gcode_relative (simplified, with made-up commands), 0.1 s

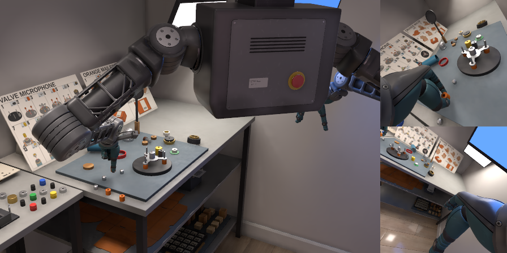R 330 -418 168, 0 0 -100, 86 50 1, 96, tips 15 -12 123, 21 106 124, 4 106 125, -13 107 122. L 337 356 70, 0 0 -100, -100 6 0, 4, tips 15 -33 124, 16 -59 126, 7 -44 69, -10 -41 61. Base. Camera -975 498 738, 89 -28 -37, -29 -96 3

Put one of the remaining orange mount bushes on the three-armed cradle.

T2 G91 G1 X12.8 Y-14.2 Z9.3 A0.0 B0.0 C-2.9 S0.0
T2 M100 (middle) 0.0 -0.1 -1.3
